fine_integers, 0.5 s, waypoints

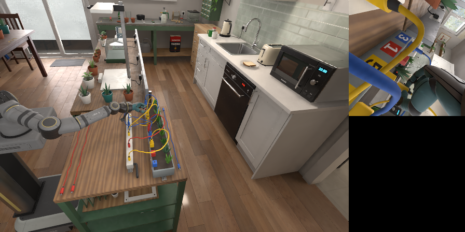R 751 57 917, 89 -34 -31, 37 93 2, 2, tips 15 28 90, 15 47 92, 6 38 53. Base. Camera 665 -833 1595, 22 75 -63, 97 -24 6
75139,5693,91717,3701,18611,-2327,188,1494,2823,8995,1540,4747,9151,552,3795,5261,0,0,0

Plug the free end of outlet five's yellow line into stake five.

75053,5561,90704,3678,18585,-2338,0,1679,4154,8336,1791,3449,8360,550,3747,5329,-4,7,1
